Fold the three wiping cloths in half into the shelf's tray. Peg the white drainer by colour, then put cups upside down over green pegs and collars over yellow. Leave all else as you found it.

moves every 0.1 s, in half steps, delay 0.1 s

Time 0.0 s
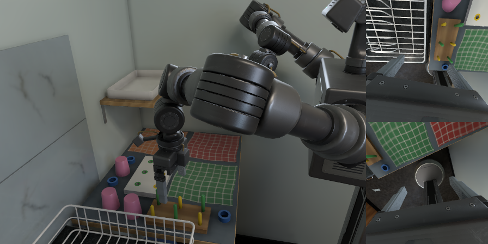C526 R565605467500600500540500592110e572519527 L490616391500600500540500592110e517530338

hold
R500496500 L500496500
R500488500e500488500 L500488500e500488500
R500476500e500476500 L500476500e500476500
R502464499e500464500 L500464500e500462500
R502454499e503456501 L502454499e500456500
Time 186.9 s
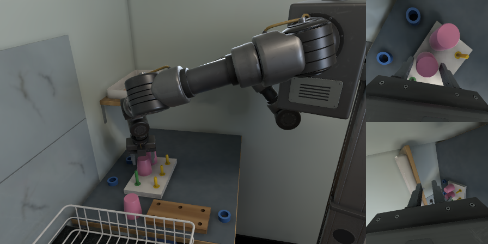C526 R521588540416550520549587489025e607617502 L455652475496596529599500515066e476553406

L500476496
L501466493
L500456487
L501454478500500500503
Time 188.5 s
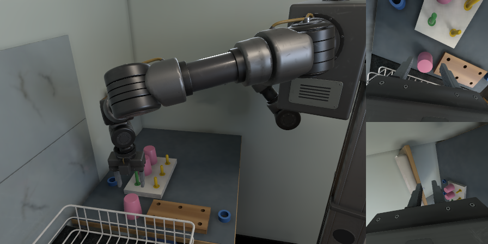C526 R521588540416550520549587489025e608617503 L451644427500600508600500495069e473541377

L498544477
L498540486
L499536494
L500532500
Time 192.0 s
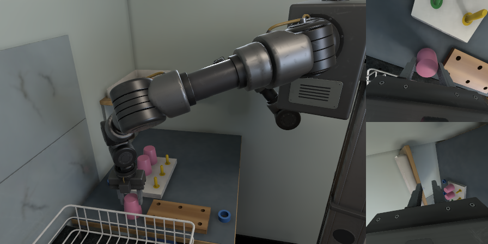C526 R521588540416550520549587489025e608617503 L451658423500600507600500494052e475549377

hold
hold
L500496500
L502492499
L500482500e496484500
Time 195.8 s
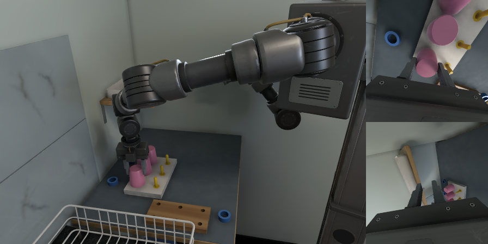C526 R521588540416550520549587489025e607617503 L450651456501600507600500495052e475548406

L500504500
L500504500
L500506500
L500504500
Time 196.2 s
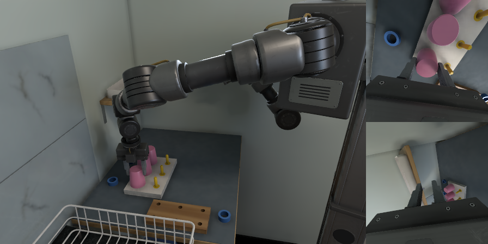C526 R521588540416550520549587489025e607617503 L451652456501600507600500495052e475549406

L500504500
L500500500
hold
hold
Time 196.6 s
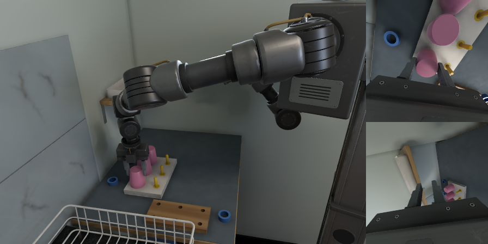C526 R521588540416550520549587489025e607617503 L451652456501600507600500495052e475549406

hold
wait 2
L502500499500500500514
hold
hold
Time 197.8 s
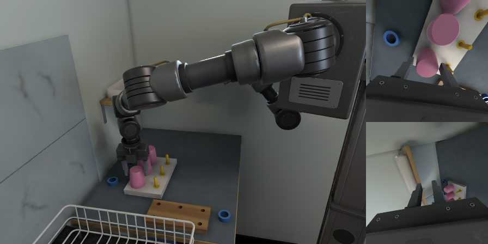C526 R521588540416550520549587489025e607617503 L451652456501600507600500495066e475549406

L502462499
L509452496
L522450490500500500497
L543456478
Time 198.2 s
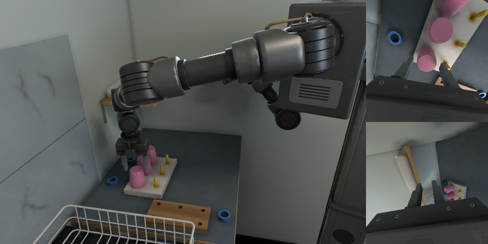C526 R521588540416550520549587489025e607617503 L451645455501600507600500495066e474545403

L564468467
L579486457497490499500
L586500457497480499500e501504449
L593512453497472499500e503512454
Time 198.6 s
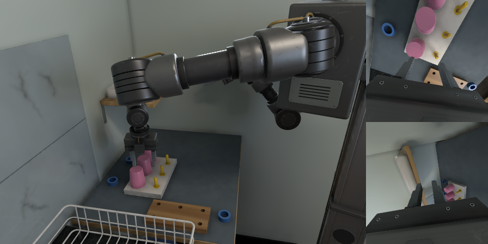C526 R521588540416550520549587489025e607617503 L462638450500600507600500497063e472541392

L597516452497470497497e505516458
L601518447497470497500e507522462
L599516448497472499500
L601518447497472499500
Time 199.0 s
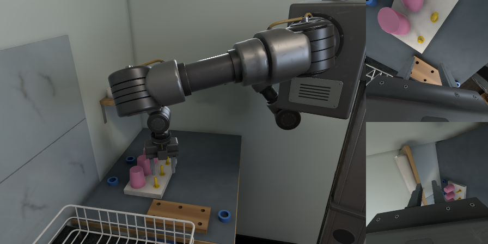C526 R521588540416550520549587489025e607617503 L481641440499600505599500517060e473544383

L601516447497470497500
L602516449497470497500
L599516448497470497497e510530498
L597518452497470499500
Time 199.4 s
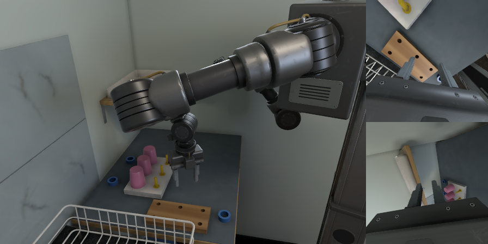C526 R521588540416550520549587489025e607617503 L501644430499600502593500536060e475551379

L591518454497470499500
L580524459497476499500
L564530467497484499500
L551542472497492499500
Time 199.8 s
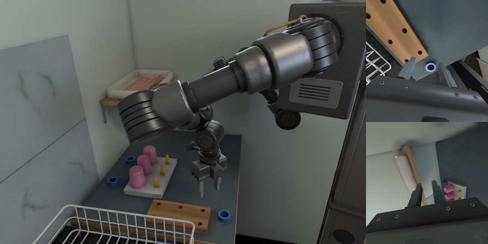C526 R521588540416550520549587489025e607617503 L519648421499600501584500554057e478558380

L545550477
L534552482
L526550486
L516544491
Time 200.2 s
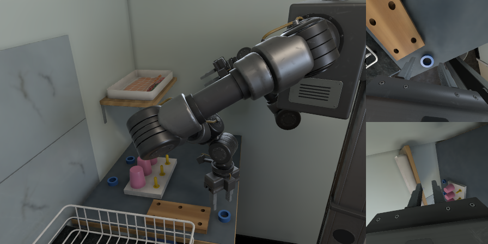C526 R521588540416550520549587489025e607617503 L527656416500600500582501557057e482568380

L508538494
L504532498
L502532499e508512490
L501526502
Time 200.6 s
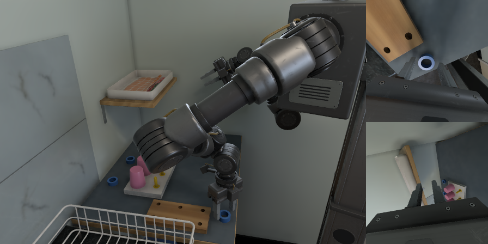C526 R521588540416550520549587489025e607617503 L530665414500600499582501557057e486574376

L501518502
L500508500
hold
hold
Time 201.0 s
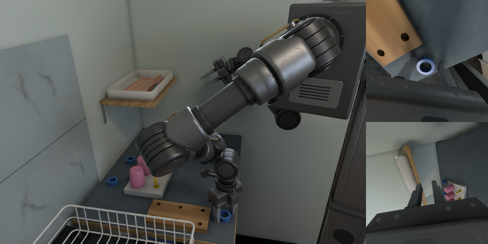C526 R521588540416550520549587489025e607617503 L530669415500600500583501556057e487575375

L499498498
L499498498500500500495
hold
L500498500500500500495
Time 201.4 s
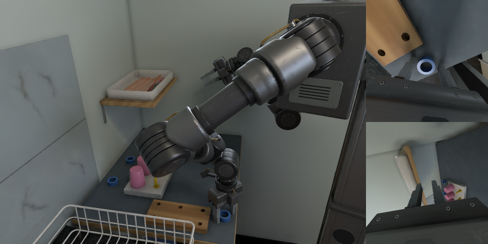C526 R521588540416550520549587489025e607617503 L530669414500600500583500556053e487575375

hold
L500498500500500500495
hold
L500500500500500500495
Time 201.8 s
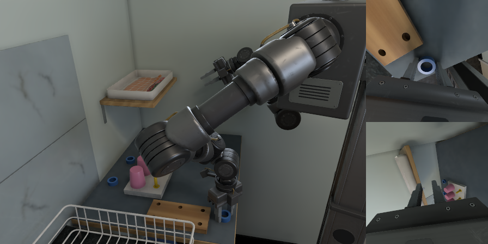C526 R521588540416550520549587489025e607617503 L530669414500600500583500556043e487575375

hold
hold
hold
L500496500500500500495
L500490500
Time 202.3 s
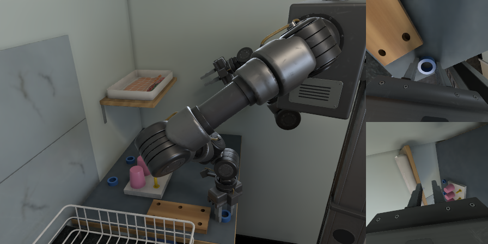C526 R521588540416550520549587489025e607617503 L530669414500600500583500556041e487575375

L500480500
L500472500
L494462505500498500500
L488456508
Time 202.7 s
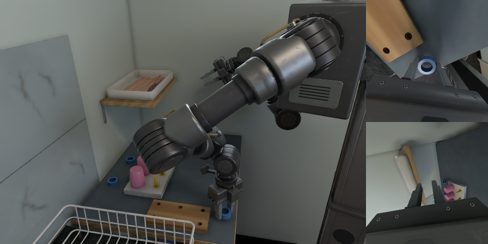C526 R521588540416550520549587489025e607617503 L530665414500600500583500556041e485573375

L478448514
L467446519
L451452531
L437462540
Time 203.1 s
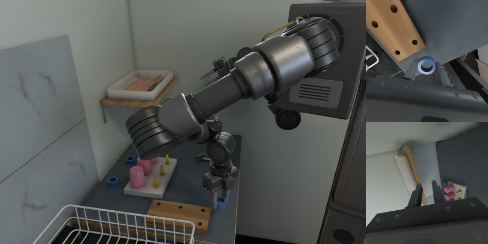C526 R521588540416550520549587489025e607617503 L525654417500600500582500557041e481566379

L424476546e479452512
L419488548e483460510
L416494551e488470512
L416496551e491478515
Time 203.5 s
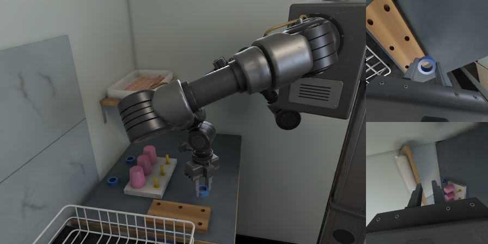C526 R521588540416550520549587489025e608617503 L512650425500600500582500557041e477557381

L416494551e491478519
L416496551e492480526
L416494551e492480530
L416494551
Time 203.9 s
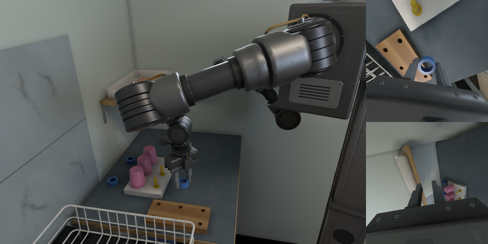C526 R521588540416550520549587489025e607617503 L495649435500600500582500557041e475553385

L419494550
L426496545
L436496538
L443496535
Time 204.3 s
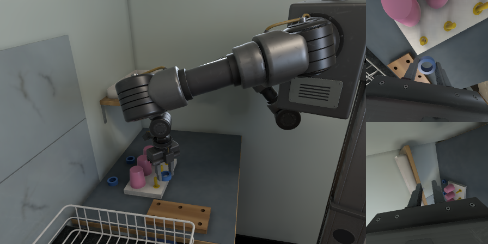C526 R521588540416550520549587489025e607617503 L477648446500600500582500557041e474550392

L457506526
L469516519
L484528509
L495534502
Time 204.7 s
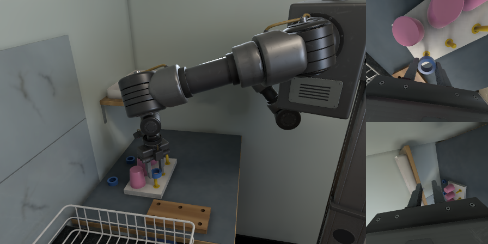C526 R521588540416550520549587489025e607617503 L469650451500600500582500557041e475550398

L500538500
L500538500e507516510
L502536499
L500532500
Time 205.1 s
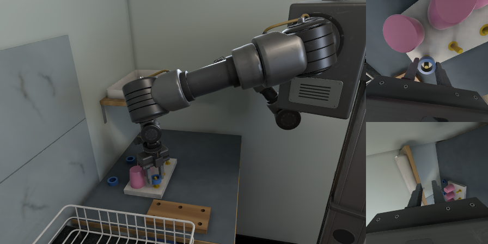C526 R521588540416550520549587489025e607617502 L469658451500600500582500557041e476555400

L500524500
L502516499
hold
L500502500
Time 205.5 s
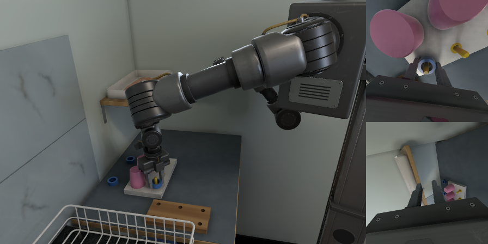C526 R521588540416550520549587489025e607616502 L469662451500600500582500557041e477557402

hold
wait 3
L500502500
L500504500
hold
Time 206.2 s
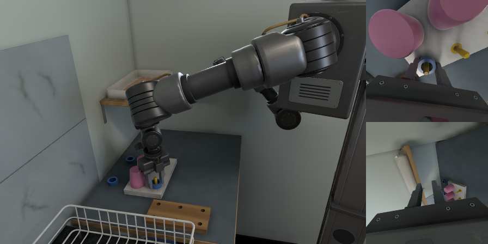C526 R521588540416550520549587489025e607616502 L469662451500600500582500557041e477558402

L500504500
L500504500
L502506499
L502506499
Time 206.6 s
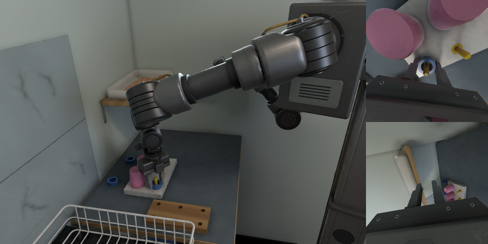C526 R521588540416550520549587489025e607616502 L469663451500600500582500557041e477558402

L500500500
hold
L500500500
hold
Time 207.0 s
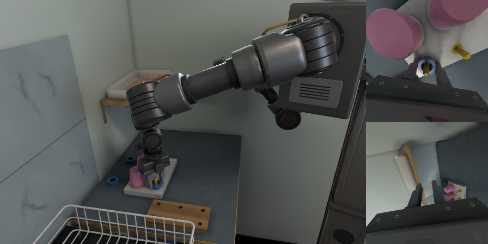C526 R521588540416550520549587489025e607616502 L469663451500600500582500557041e477558402

hold
hold
L500500500500500500514
hold
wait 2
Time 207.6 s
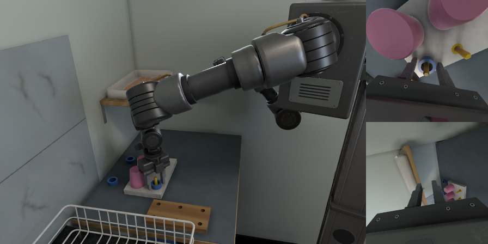C526 R521588540416550520549587489025e607616502 L469663451500600500582500557054e477558402

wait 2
L502494499
L502488499
L500476500
L500464500
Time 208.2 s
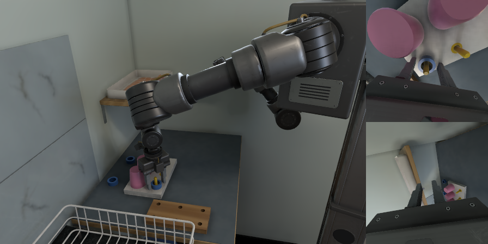C526 R521588540416550520549587489025e607616502 L469662451500600500582500557055e477558402

L498448501
L498440501
L491434504502500499500
L482432504503498501500
